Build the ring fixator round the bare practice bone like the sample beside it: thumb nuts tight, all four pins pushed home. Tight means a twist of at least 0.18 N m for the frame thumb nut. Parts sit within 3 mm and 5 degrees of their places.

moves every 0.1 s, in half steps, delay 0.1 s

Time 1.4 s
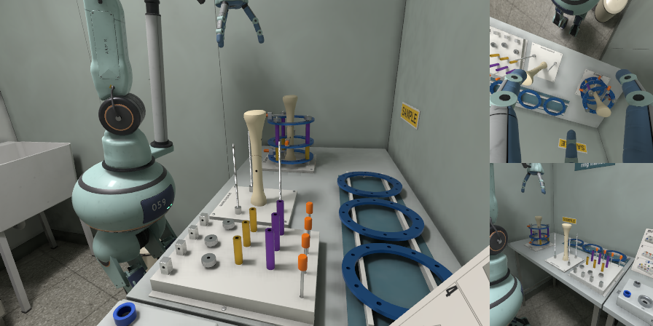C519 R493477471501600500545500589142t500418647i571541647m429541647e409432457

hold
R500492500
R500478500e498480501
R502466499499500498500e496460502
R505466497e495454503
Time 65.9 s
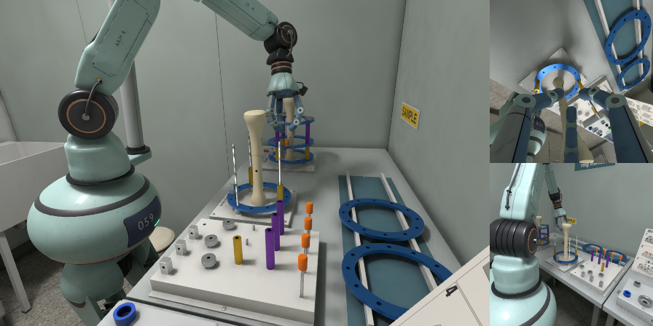C519 R528537435500595470514470406027t500479647i519511646m481511647e453440430

R517500395513476505500
R504508396513474505500
R492516395512470506500
R483522398512468506500
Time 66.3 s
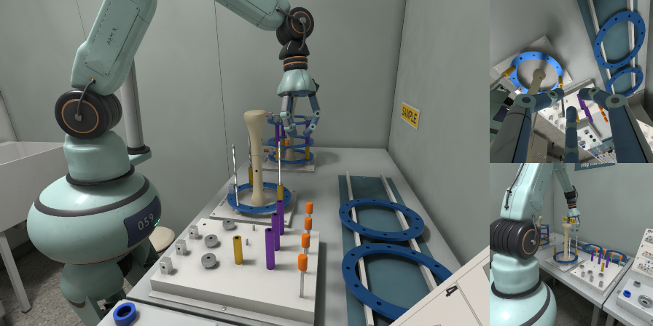C519 R531538413500598480532481407027t500479647i519511646m481511647e452439419

R474526402512466506500
R467528403509464505500
R461530408509462505500
R455532410509458505500
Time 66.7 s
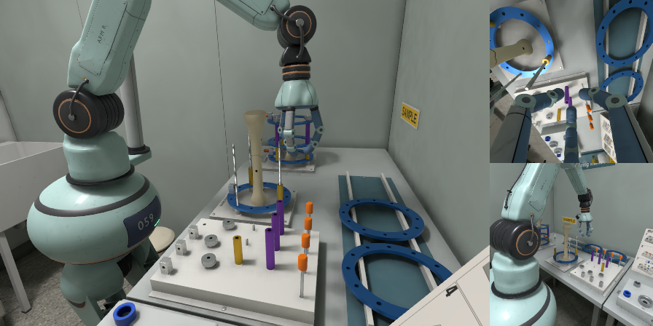C519 R525544391500599488556490418027t500479647i519511646m481511647e450439409

R448534414508456503500
R443536416506454504500
R436536422506450504500
R434536430505448502500
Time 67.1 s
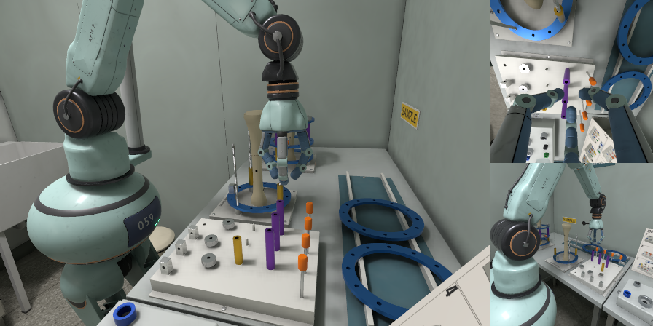C519 R513552372500600494580496440027t500479647i519511646m481511647e447438401

R429536434505446502500
R425538440505446502500
R433538456503452501500
R444536471501458502500
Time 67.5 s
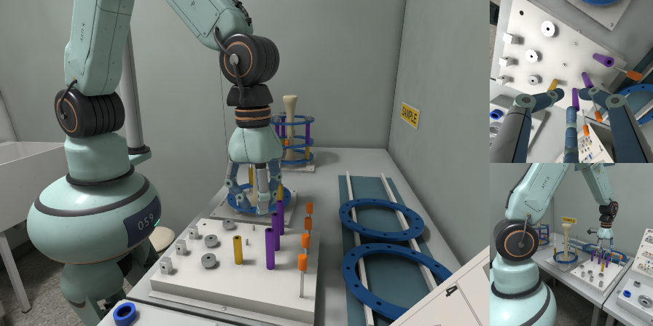C519 R498560359501600499597499476027t500479647i519511646m481511647e444439394

R465530486501470502500
R485522496500482500500
R494514501500490500500
hold
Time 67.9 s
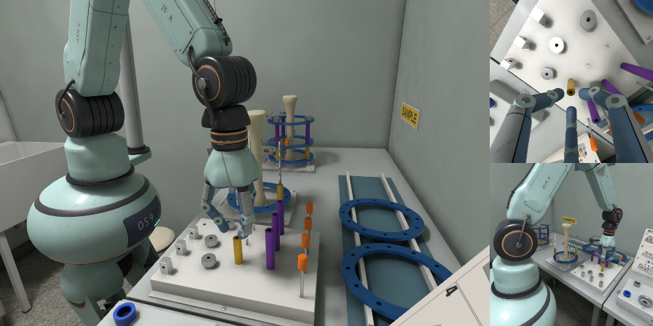C519 R491566356501600500600499495027t500479647i519511646m481511647e444439392

hold
hold
hold
R502508499
R502518499
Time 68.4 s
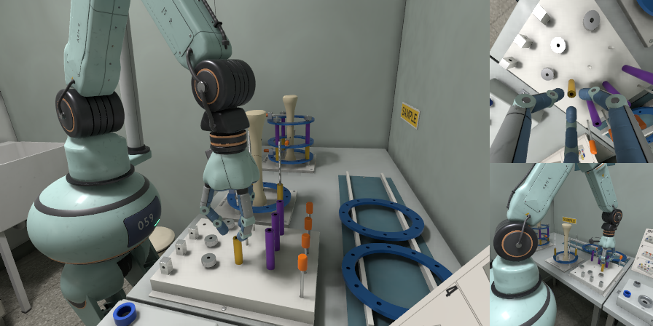C519 R491567356501600500600499496027t500479647i519511646m481511647e444440391

R501528502
R501534502
R500528500
R500516500
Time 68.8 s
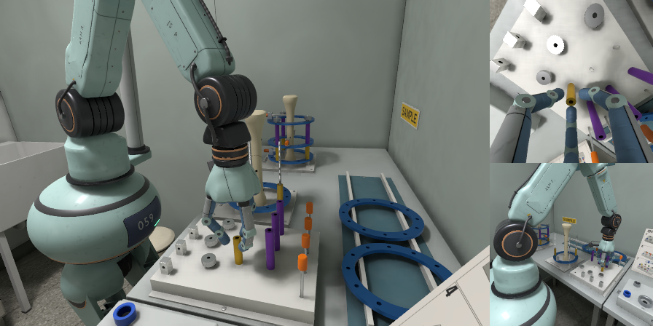C519 R491573356501600500600499496027t500479647i519511646m481511647e448443389

R498508501
hold
hold
Rt500505500i496498500m504497500
hold
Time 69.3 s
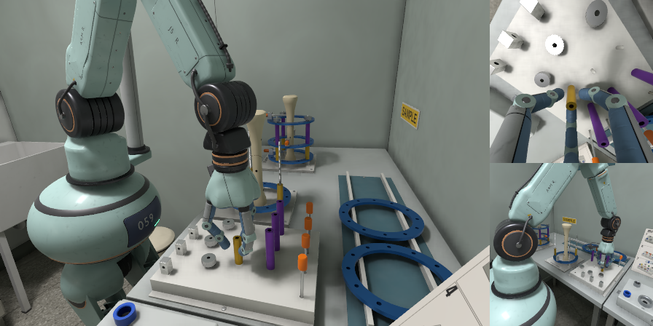C519 R491574356501600500600499496027t500479647i519511646m481511647e448443389

Rt500505500i496498500m504497500
Rt500504500i496497500m505498500
Rt500502499i498498499m503499499
Rt500506498i493496497m507496497
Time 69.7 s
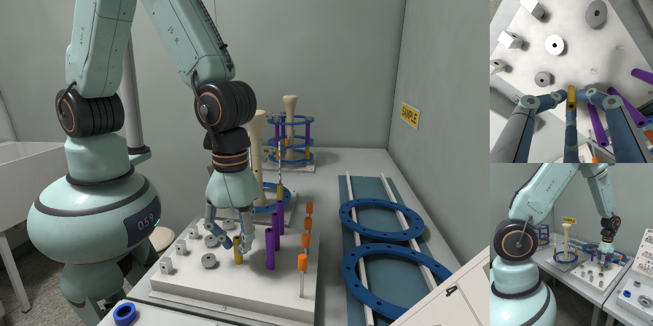C519 R491574356501600500600499496015t500485647i514508646m486508647e448443389

Rt500502499i498499499m503498499
Rt500505498i493496497m507496497
Rt500509496i489494494m512493494
Rt500510495i487493493m513493492
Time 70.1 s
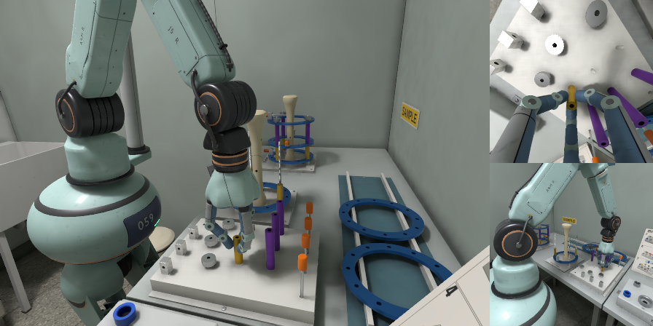C519 R491574356501600500600499496011t500486646i512507646m488507646e448443389

Ri488493493m512493493
R500498500t500508496i490494494m510494494
R500486500
R500474500
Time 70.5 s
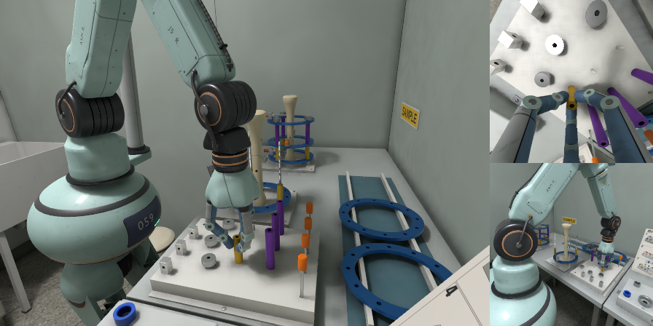C519 R491573356501600500600499496010t500487646i512507645m489506646e447442389

R500466504500494500500
R502458513500488500500
R502446532501482502500
R501436553500474500500
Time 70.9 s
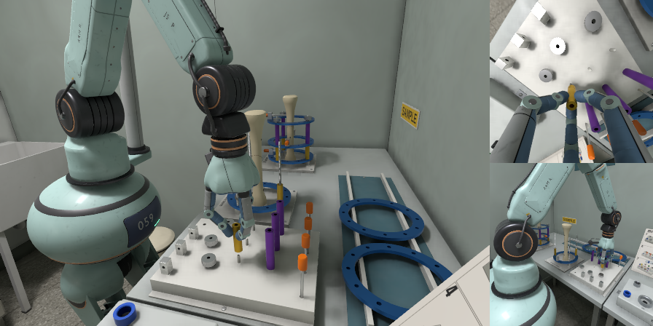C519 R491565358501600500600499502010t500487646i512507645m489506646e442438394

R501430568500466500500
R501430577500462500500
R497430579501460502500
R495428578501458502500
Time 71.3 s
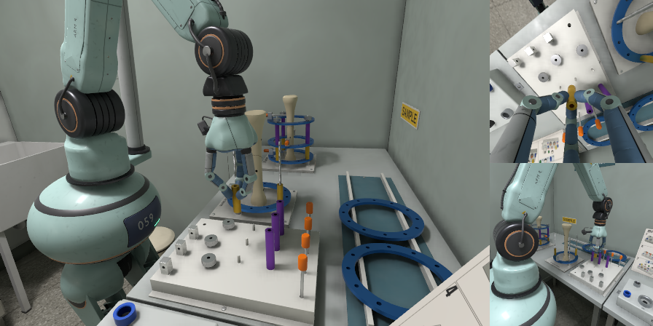C519 R491550373501600499596499527010t500487646i512507645m489506646e431430406

R493430583503454501500
R495438587503452501500
R497444592500450500500
R499454591500450500500
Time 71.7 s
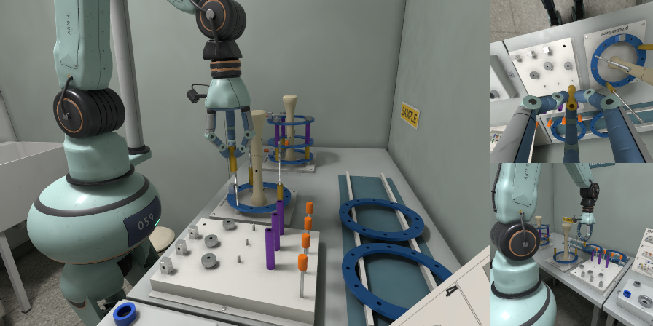C519 R490535392500600499581500559010t500487646i512507645m489506646e418426415

R501464581503454501500
R501474568503460501500
R501482548503472501500
R500490529503482501500
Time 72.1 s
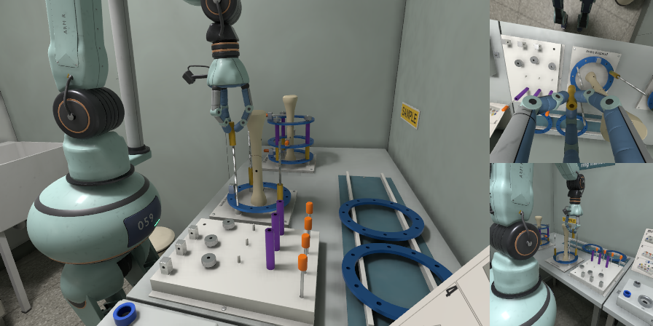C519 R490528408501600499558500582010t500487646i512507645m489506646e413425417

R502496513
R502498504
hold
hold
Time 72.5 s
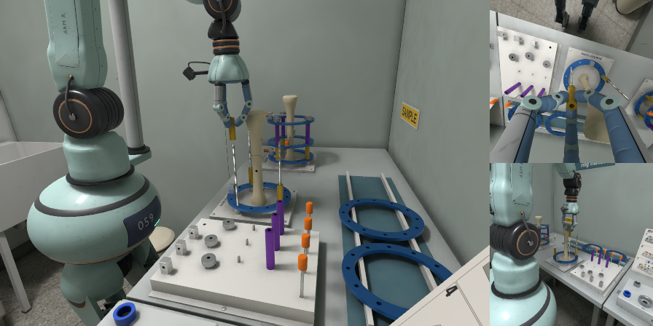C519 R490527411500600500553500584010t500487646i512507645m489506646e413425418

hold
R500502500
R500508500
R500512500
R502512499
R501510497501500502500
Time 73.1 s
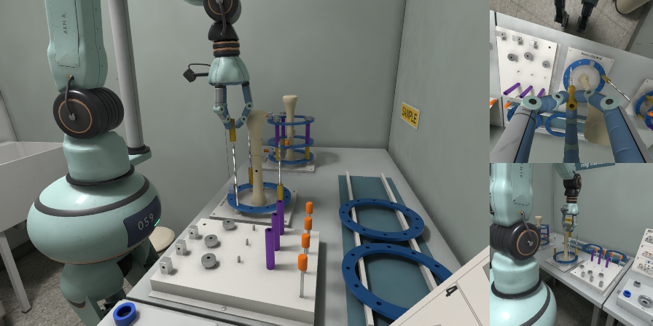C519 R490529411500600500554500584010t500487646i512507645m489506646e414425417

R499512498
R500512500
R501510502
R500506500
